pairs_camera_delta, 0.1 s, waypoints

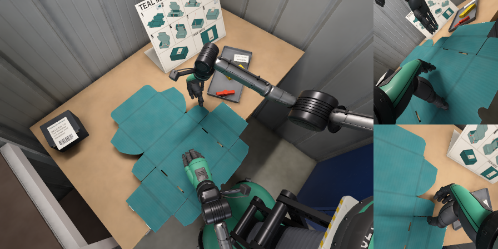R 40 -99 715, 19 74 65, -38 -56 74, 52, tips 15 14 124, 21 80 125, 4 80 125, -12 81 122, -27 83 109. L 47 160 679, -6 19 98, 31 94 -17, 96, tips 15 13 123, 21 -102 125, 4 -106 126, -13 -107 122, -28 -104 102. Base. Camera 1504, -1 -43 -90

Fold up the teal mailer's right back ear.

R: position x=-2 y=+5 z=+18 rotation rx=+0.2 ry=-0.2 rz=-0.2 grip=-1 thumb thumb_x=+0 thumb_y=+0 thumb_z=+0 index index_x=+0 index_y=-1 index_z=+0 middle middle_x=+0 middle_y=+0 middle_z=+0 ring ring_x=+0 ring_y=+1 ring_z=+0 little little_x=+0 little_y=+1 little_z=+0 | L: position x=-1 y=+1 z=+1 rotation rx=-0.3 ry=-0.5 rz=-0.6 thumb thumb_x=+0 thumb_y=-1 thumb_z=+0 index index_x=+1 index_y=-4 index_z=-1 middle middle_x=+1 middle_y=+0 middle_z=+0 | base forward=+0 left=-1 turn_left=+0.0
